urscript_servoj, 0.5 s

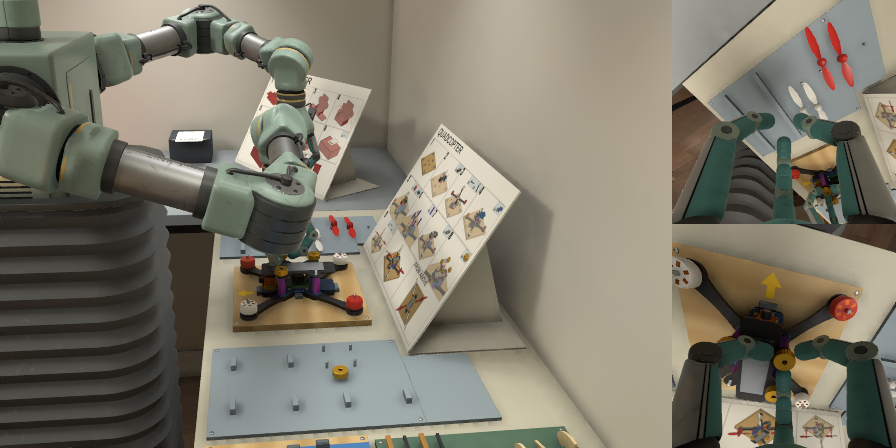R joints 71 9 -80 104 -151 126 156, 410 34 56, 0 0 -100, 31 95 0, 26, tips 0 -21 131, 19 10 132, -18 10 132. L joints 104 57 -108 113 -115 97 22, 448 304 130, 0 0 -100, 100 -5 0, 25, tips 0 21 147, 18 -10 147, -18 -10 146. Torso joints 366. Base. Camera 364 -1097 572, 12 92 -37, 99 -12 2
servoj([1.2438, 0.1531, -1.4035, 1.8182, -2.6358, 2.1909, 2.7223]) # right
rq_move(208) # right
set_thumb([0.000, -0.021, 0.131]) # right
set_index([0.019, 0.010, 0.132]) # right
set_middle([-0.018, 0.010, 0.132]) # right
servoj([1.8188, 0.9978, -1.8917, 1.9746, -2.0156, 1.6978, 0.3859]) # left
rq_move(209) # left
set_thumb([0.000, 0.021, 0.147]) # left
set_index([0.018, -0.010, 0.147]) # left
set_middle([-0.018, -0.010, 0.146]) # left
set_torso([0.366])
set_base([0.000, 0.000, 0.0000])

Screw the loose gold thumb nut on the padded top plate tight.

servoj([1.3424, 0.1618, -1.5157, 1.8165, -2.4617, 2.0181, 2.1252]) # right
rq_move(202) # right
set_thumb([0.000, -0.022, 0.132]) # right
set_index([0.020, 0.012, 0.133]) # right
set_middle([-0.020, 0.011, 0.132]) # right
servoj([1.8188, 0.9969, -1.8917, 1.9741, -2.0155, 1.6980, 0.3859]) # left
set_index([0.018, -0.010, 0.146]) # left
set_base([0.000, 0.000, -0.0001])
